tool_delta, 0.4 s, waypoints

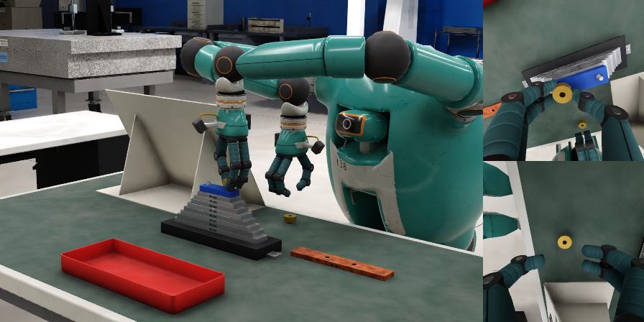R 117 430 1640, 0 100 1, -65 1 -76, 48, tips 0 -33 129, 12 31 131, -12 32 131. L -19 361 1481, -1 100 0, -46 0 89, 18, tips 0 19 145, 12 -17 146, -12 -17 146. Base. Camera 499, 0 21 98, 100 -1 0

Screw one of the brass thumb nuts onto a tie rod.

R500500500500500500501t500499500i500501500m500501500 L499501502500500610485t500487495i500511496m500511496 B500500500
